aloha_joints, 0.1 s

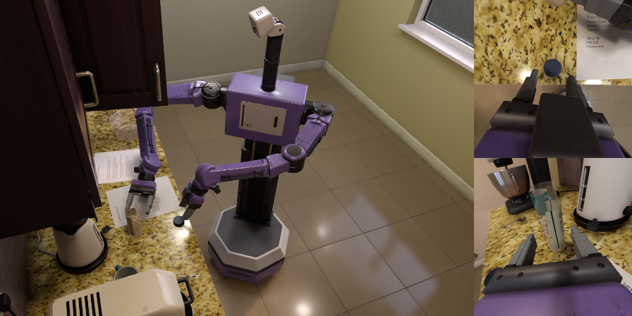R joints 69 83 81 108 -50 26 122, 604 -389 996, 96 14 -24, 14 -99 0, 70. L joints 84 -11 87 57 64 69 167, 545 -216 981, 21 -40 -89, -89 -46 0, 58. Torso joints 815. Camera 1444 148 2147, -73 -14 -67, -24 97 6
[1.462, -0.183, 1.517, 0.992, 1.122, 1.198, 2.913, 0.61, 1.210, 1.447, 1.418, 1.881, -0.880, 0.459, 2.126, 0.74, 0.815]

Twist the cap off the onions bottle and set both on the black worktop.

[1.539, -0.087, 1.542, 1.150, 1.129, 1.266, 2.949, 0.61, 1.242, 1.600, 1.421, 2.036, -0.806, 0.430, 2.054, 0.74, 0.815]
